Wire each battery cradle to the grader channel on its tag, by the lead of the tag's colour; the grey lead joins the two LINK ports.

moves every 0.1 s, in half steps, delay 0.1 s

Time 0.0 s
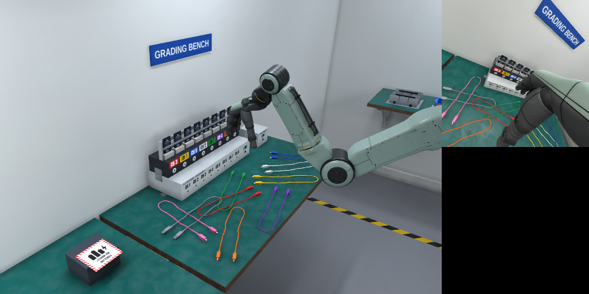C526 R519627530500600500445500584115t519487648i527625649m505626650r484626645e593636492

hold
Rm500498500
Ri497500500m500477498r500488501
Ri495500500m501448482r500451492
Ri494500499m502437455r502431465
Ri495500499m502457451r503444438
Rm502483467r504475447
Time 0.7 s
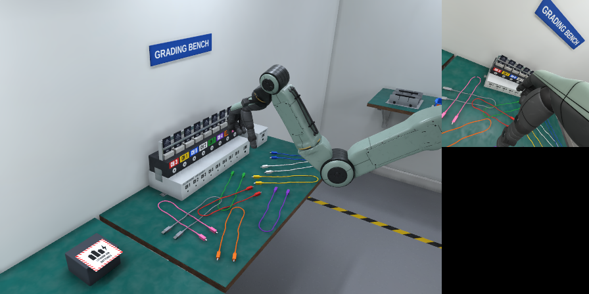C526 R519627530500600500445500584090t519487648i522623649m506570628r483573633e593636492

Rm501496487
Rm500498492r500500492
Ri500501500m500499494
R508506503t500503501i500498500
R522518509499504501500t500507501i500494500
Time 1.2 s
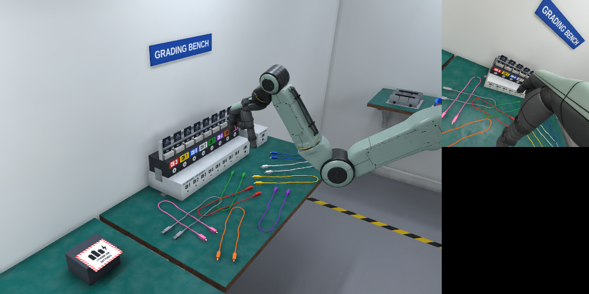C526 R519627530500600500445500584080t520487647i520620650m508552591r487548580e593636492

R538532517499506501500t500510501i500492500
R553544522499508501500t500510500i500491499
R567556525498514504500t500510500i500491500
R578568525497518506500t500510500i500490498
R584574523497520506500t500510499i500490492
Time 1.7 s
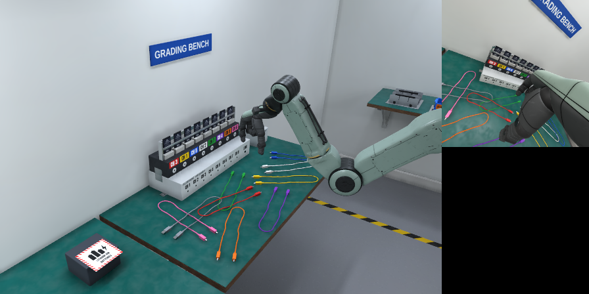C526 R531637535498600499452500588059t520501649i520607650m508552589r487548580e603646493

R584576520497524506500t500510495i501490486
R584578517497526506500t500510488i502491484
R586578515497526506500t502511483i502492489
R584578514498526507500t502508485i502491495
R583578510498526507500t501508492i501491499
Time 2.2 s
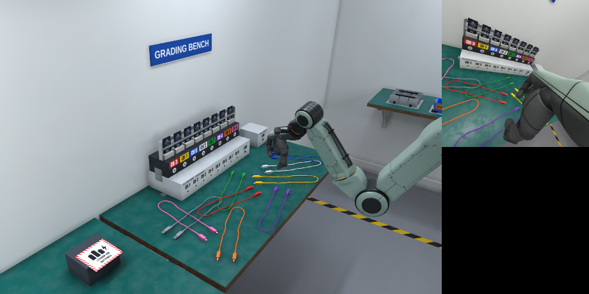C526 R555659540490599497473500596032t521519637i522589631m508552589r487548580e628664489

R583580507498526507500t500509497i500495500
R583580507498526507500t500509499i500495500
R581580504500524506500t500506500
R579576503500520506500t500501500
R572568501500518506500t500501500
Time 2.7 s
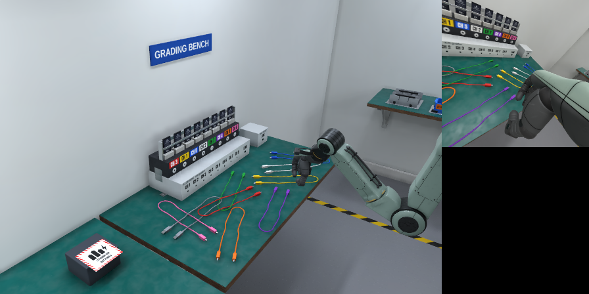C526 R577681542482598499497500600014t522532628i523579630m508552589r487548580e655673478

R562562499501516504500t500499500
R551552499503512503500t501503498i501495498m500500499r500500499
R544544500501508501500t500501500i500500501m500501500r499500500
R535534500500506500500i500501501r500500501
R527526499500504500500t500500501r500500501
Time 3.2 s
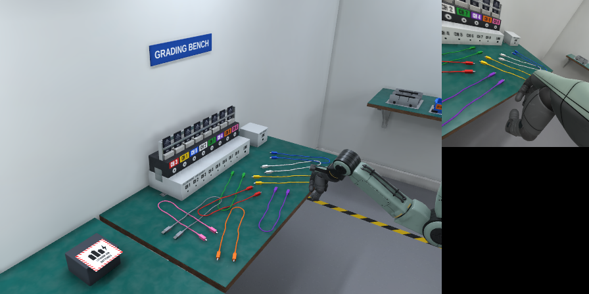C526 R594697542478598502510500599011t522534628i524576630m508552589r487548579e675675467

R516516499
hold
R500502500
hold
hold
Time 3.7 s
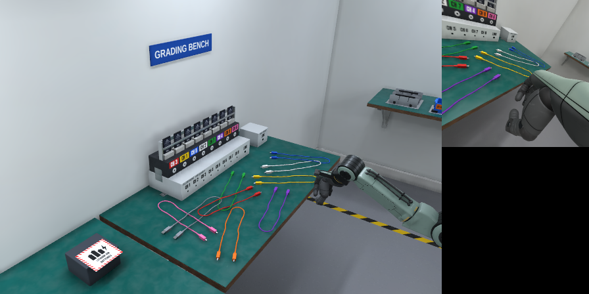C526 R598701542478597503512500599012t522534629i523578631m508553589r487548580e678674464

R500496500
R500484500e500486500
R500470500e501468499
R500460500e501458499
R500452500e499458501
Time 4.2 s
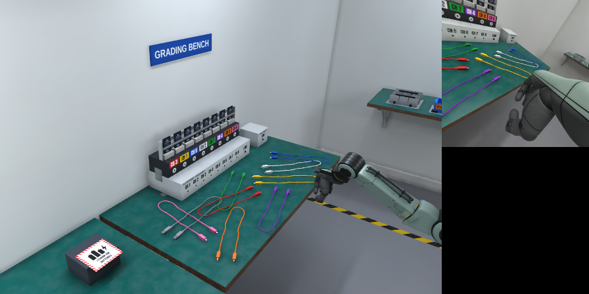C526 R598697542478597503512500599012t522534629i523578631m508553589r487548580e678671464

R500448500e497460503
R500454500e500460500
R500458500e500460500
R500460500e500460500
R500462500e501460499
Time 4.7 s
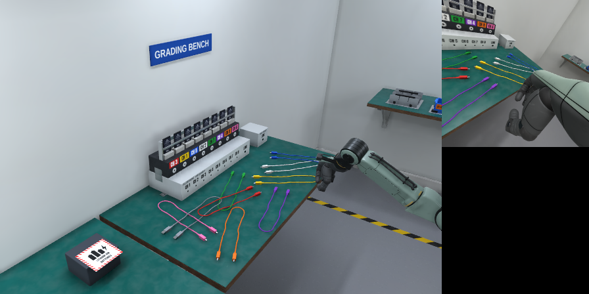C526 R598684542478598503512500599012t522534629i523578631m508553589r487548580e678659465

R500462500e501460499
R500462500e501460499
R500460500e501460499
R500462500e501460499
R500470500e503460497
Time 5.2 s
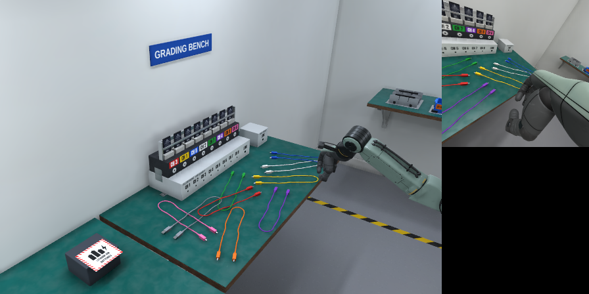C526 R598673542478597503512500599012t522534629i523578631m508553589r487548580e678648465

R500484500e504470496
hold
hold
hold
hold
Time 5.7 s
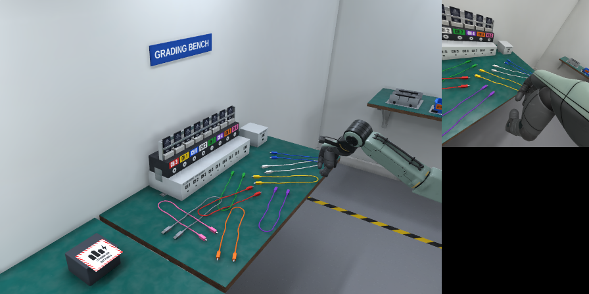C526 R598669542478598502512500599012t522534629i523578631m508553589r487548580e678642464

hold
B505500502
B514500507
B523500512
B532500516
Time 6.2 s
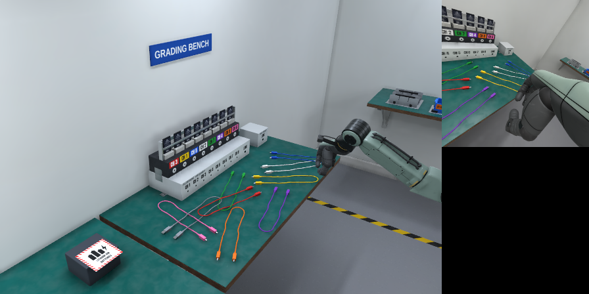C526 R595668544478597503510500599012t522534629i523578631m508553589r487548580e677642467

B540501520
B547501524
B552501524
B556501526
B558502529
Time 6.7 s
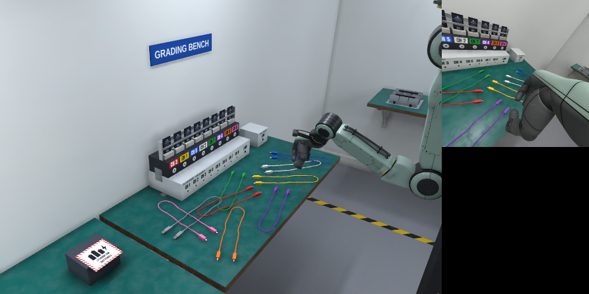C526 R573669557478597501502500600012t522534629i523578631m508553589r487548580e662642485

B558502529
R499500498 B557501526
B555501525
B551501526
B546501523
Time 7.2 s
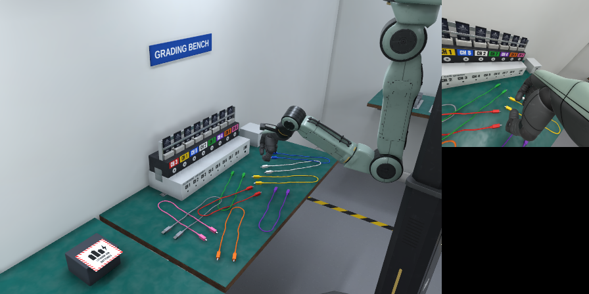C526 R543669571478598498491500600012t522534629i523578631m508553589r487548580e640642509

B539501518
R502498499 B531501514
B521501510
B512500505
hold
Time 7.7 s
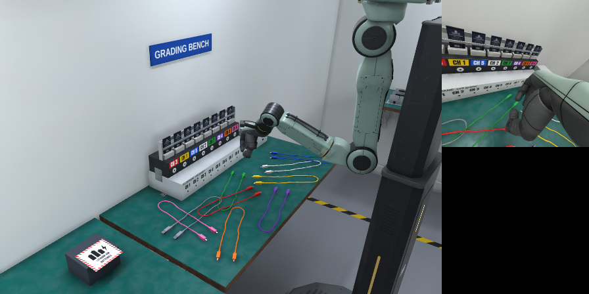C526 R526669577478598496485500599012t522534629i523578631m508553589r487548580e625642522

hold
hold
hold
hold
hold
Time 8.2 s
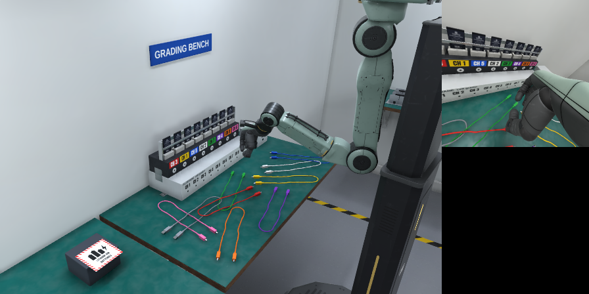C526 R526669577478598497485500599012t522534629i523578631m508553589r487548580e624642523

hold
hold
E496495
E484479
E469461
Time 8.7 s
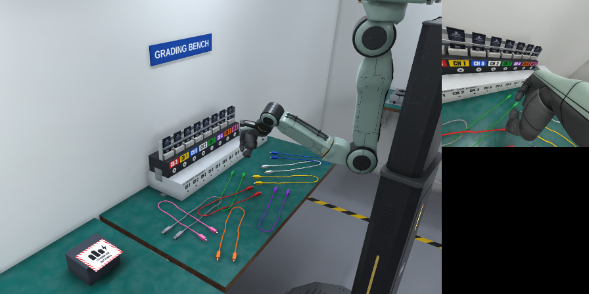C526 R526669577478597497485500599012t522534629i523578631m508553589r487548580e624642523

E464455
E473466
hold
hold
hold
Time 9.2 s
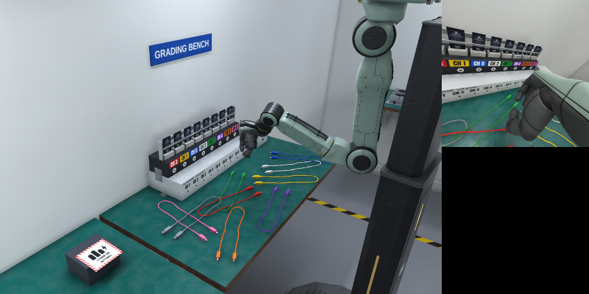C526 R526669577478598497485500599012t522534629i523578631m508553589r487548580e624642523

hold
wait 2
R499512508500510500500t500499500i500501499
R496524518500522500500
R492532523501532502500i500501500
R490536527501542502500
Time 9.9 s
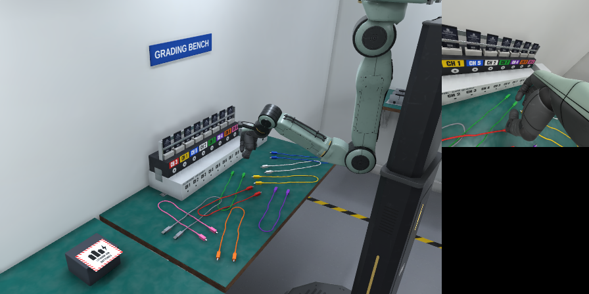C526 R526671579478597498493500600013t522534629i523579630m508553589r487548580e623642523

R491538529501554502500
R491540529502560503500
R490540527502562503500
R489536526501562502500
R490534527501562502500
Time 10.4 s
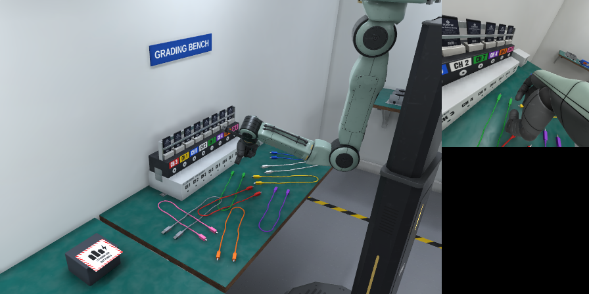C526 R523682587477597511543500590013t522533629i523579631m508553589r487548580e608642528

R490536527503562500500
R490536527503560500500
R489536526503556500500
R491534524503552500500
R491532524500546500500
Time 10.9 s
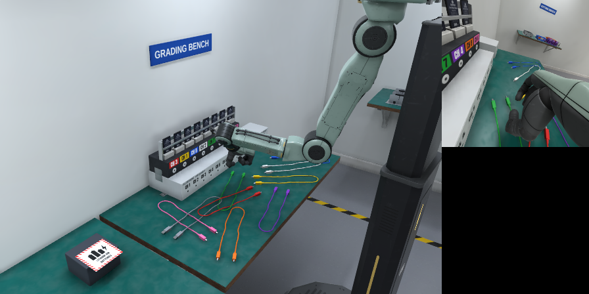C526 R521693595487596525586499551013t522533629i523579631m508553589r487548580e586638535

R492530523500536500500
R493526520500528500500
R495520516500520500500
R497514512500514500500
R499508506
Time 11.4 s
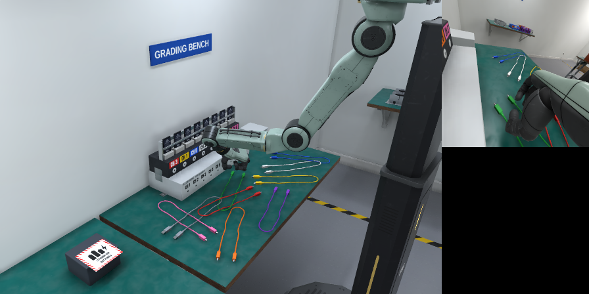C526 R519701601496596529598498520013t522533629i523579631m508553589r487548580e570631543

hold
hold
R500512513501498502500
R498528527501494502500
R495538534500492500500
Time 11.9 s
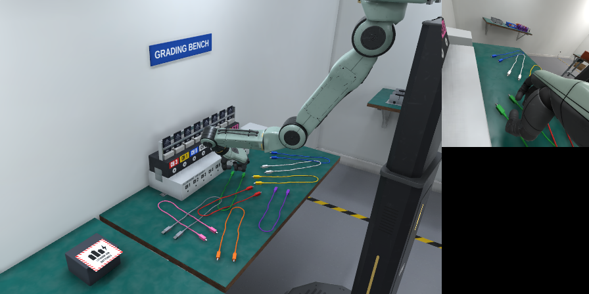C526 R519703603496596529598498518013t522533629i523579631m508553589r487548580e569630545

R494542532500490500500
R498540521
R500532510
R500524503
R498516501t500502500i500498500
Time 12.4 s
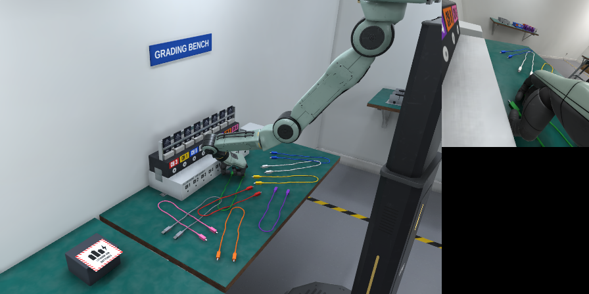C526 R518713610495596529597498524013t522533629i523579631m508553589r487548580e564626549

R500508500t500505500i500495500
Rt500504501
Ri500495500
Ri501495500
Ri500495500
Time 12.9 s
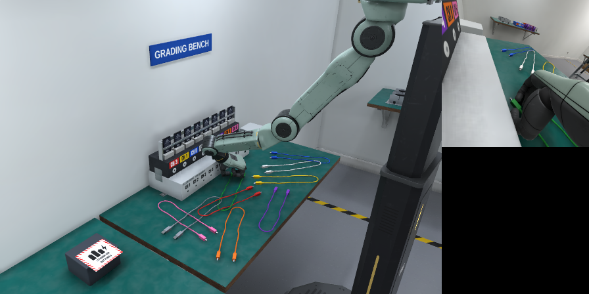C526 R517715610494595529597499524008t522536628i524574631m508553589r487548580e562625550

Rt500503501i500495500
Ri500495500
Rt500504501i501495500
Rt501502499i501498498r500500499
Rt501508497i501494496m500500497r500500497
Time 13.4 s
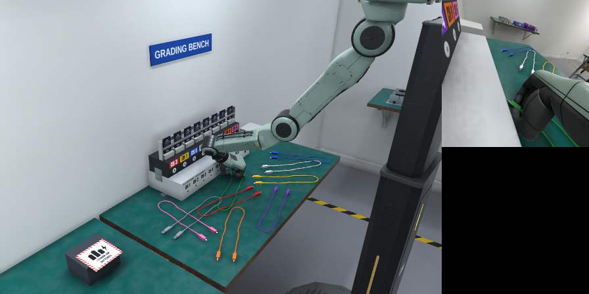C526 R517715610494595529597499524003t522538628i524568631m508553589r487548580e562625550

Rt501513495i502489493m500500496r500500496
Rt501513495m500500496r500500496
Rt502514495i503488494m500500496r500500497
Rm500500496r500500497
Rt502514495i500488494m500500496r500500497
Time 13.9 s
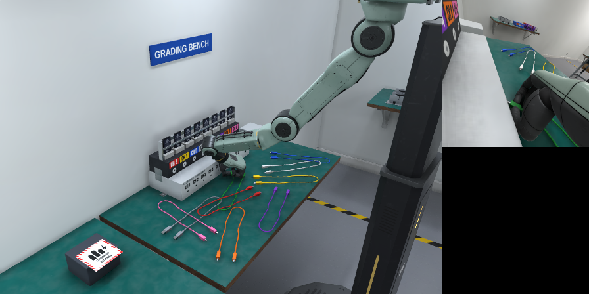C526 R517715610494595529597499524000t522540627i528565630m508553584r487548575e562625550

Ri495488493m500500496r500501497
Rm500500496r500501497
hold
Rt504514494i495488492m500501497r500501497
R506506498
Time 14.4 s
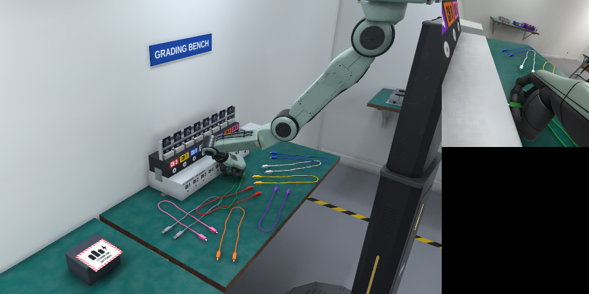C526 R517715611494595529597499524000t521540628i532564630m508553578r487549570e562625550

R506494498
R504478499500498500500t504514494r500502499
R505464504498494504500t504513494i501489493
R509460506495490506500t504512495i501490494
R516464508493486508500t503513494i501489493
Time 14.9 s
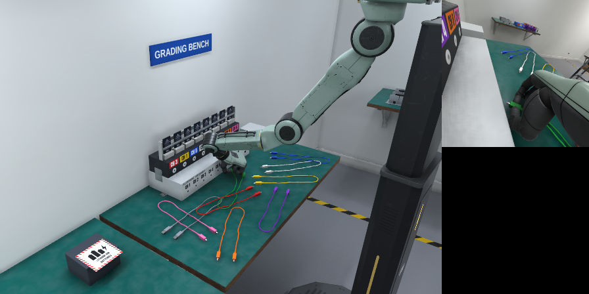C526 R518710611492596528597500526001t523540628i525566631m508554576r486552568e567628548

R522470513493480510500t503515493i502488492
R528474517490478513500
R536476521487474512500
R538482524485472514500t502513495i502489494
R533492528487474512500t502511495i502491495
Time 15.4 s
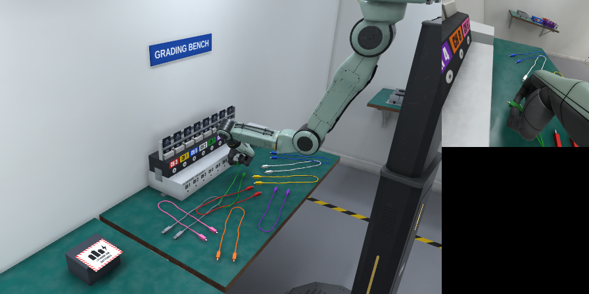C526 R524702614478596516589513543001t524540628i525566631m508554576r486552567e585636544

R523502530490478510500t502507497i501495497m500500499r500500499
R506514528492482509500
R494520522494488505500
R494514512497494502500t501507497i501494497
Rt501509497i502492496m500500501r500500501
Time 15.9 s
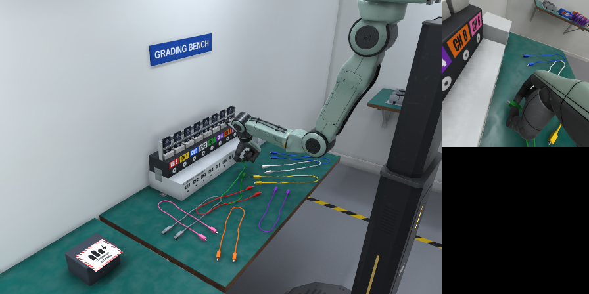C526 R528704620468595500577526558001t524540628i525566631m508554575r487552567e592638545

R500500500t500508497i501493497
Rt501506497i501494497
R498500501502498499500
R495504504503490500500
R491510504504482505500
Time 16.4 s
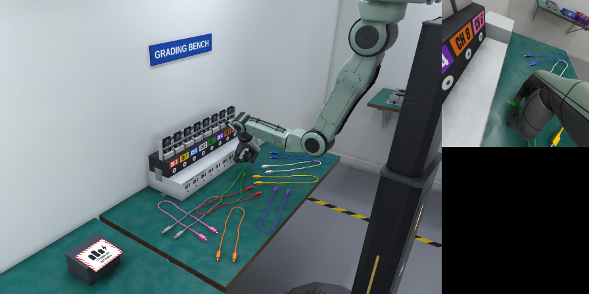C526 R528704621468595500577526559001t524540628i525566631m508554576r486552567e591638545

R490512507506476508500
R489510508509472508500t500507497
R490510507509472508500t501509497i502492496
R489510508506476508500t501510496i502491495
R487510510504486505500t502512495i502489494
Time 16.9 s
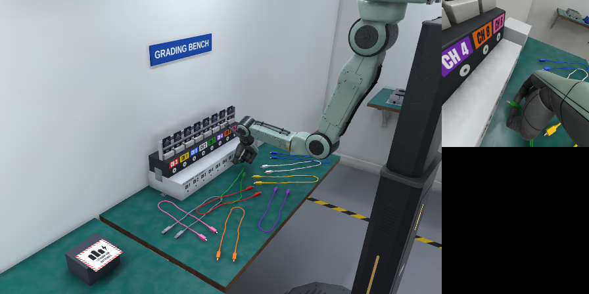C526 R524707623462593497559527576001t524540628i525566631m508554576r486552567e596639543

R486506511501494502500t501507497i501493496m500500499r500500499
R487502510t501506498i500494497
R492502506
R494500505
R494498505t501507497m500500501r500500501
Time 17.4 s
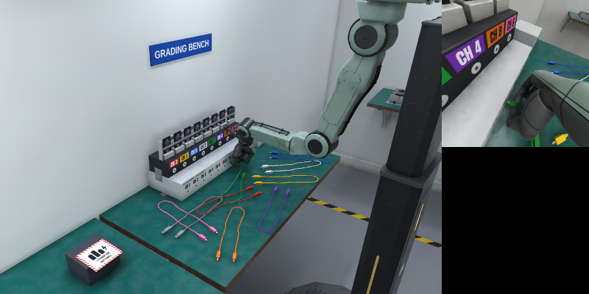C526 R521709625461592495553527580001t524540629i525566631m508554575r487552567e594639544

hold
R497500502t501508496i501493496
Rt502510496i502491495
Rt502511495i502490494
Rt502515493i503486492r500499500
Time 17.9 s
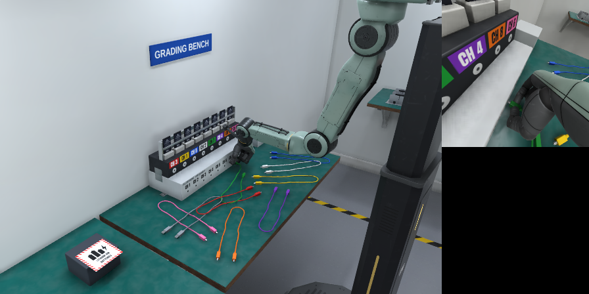C526 R520709626461592496553527580001t523540628i525566631m508554576r486552568e594639545

R494500505t503524487i505479485m500500501r500499501
R489500506t504529482i506474480
R486498508
R484496509t505530481i507472479m500500499r500500499
R481494512
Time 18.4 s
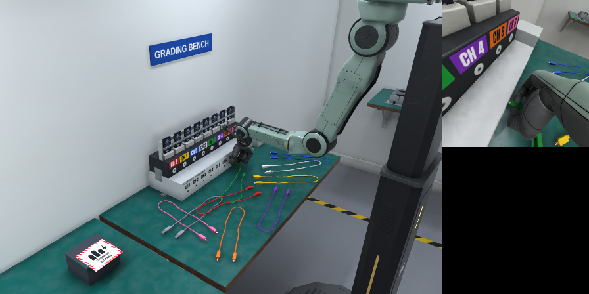C526 R520709626461592495554527580000t523541628i525566631m508554577r487551568e593638545

R480494513
R483494508
R482496503
R484498505
R485500506t505528481i507471478r500501500
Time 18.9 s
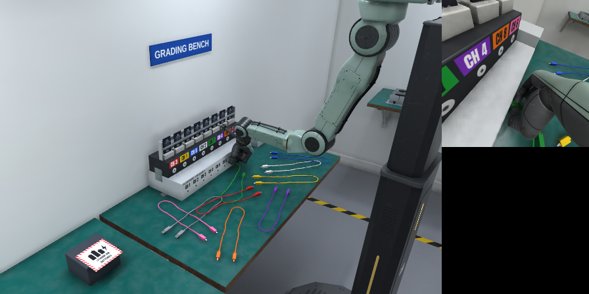C526 R519709627461592495554527580000t522542629i524567631m508554576r487551567e592638546

hold
R485498506
R485496506
hold
hold
R491496502
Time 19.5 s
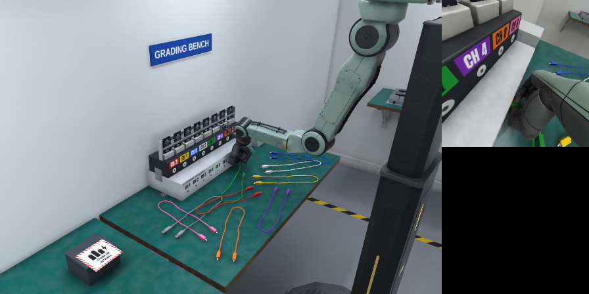C526 R519709627461592495554527580000t522542629i524567631m508554576r487552567e592638546

R498496497t504522487i505477485
Rt501508496i502491496
R498498497t499500500i500499500
Rt500499500i500501500
hold
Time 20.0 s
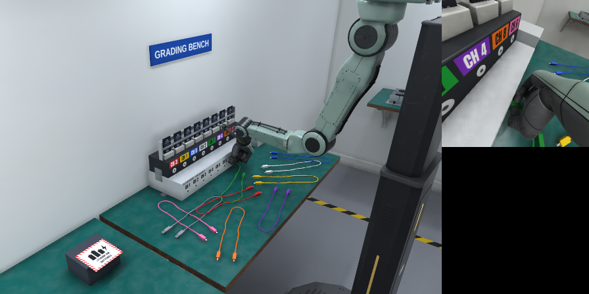C526 R519709627461592496554527580000t522542629i525568632m508554576r487552567e592638546

Rt500499500i500500499
Rt500496500i500501499
Rt500493500i499507499m500499504r500498503
Rt500496500i499507499m500499507r500497507
Rt500499500i499504499m500500507r500497508
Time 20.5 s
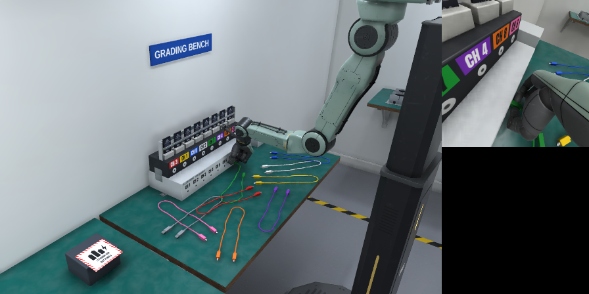C526 R519709626461592495553527580007t522537629i524572631m508554577r487551568e592638546

R502498499t500499500i500502500m500500507r500499507
R512490496t500497500i499504500m500500506r500500505
R524480489500498500500m500499505r500500503
R537478483502486499500i500502500r500500502
R543478481505472496500
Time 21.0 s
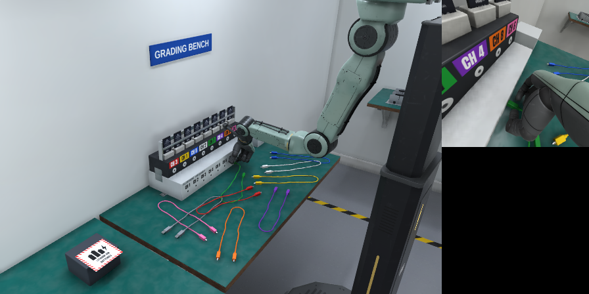C526 R521706625461592495553527581014t522533629i523580631m508553588r487549579e595639544

R543484481508458494500m500500501
R540490480510448493500
R538494481510446493500
R537494483511446494500
R532496483512448496500
